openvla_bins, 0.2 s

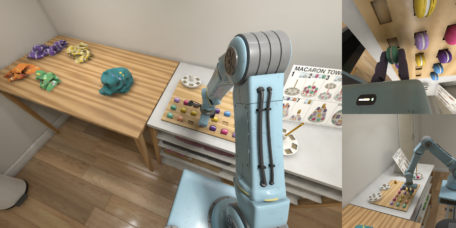R 177 34 782, 1 58 82, 35 -77 54, 24. Base. Camera 712, 0 -57 -82

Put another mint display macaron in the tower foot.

156 120 115 128 130 131 64 128 128 128
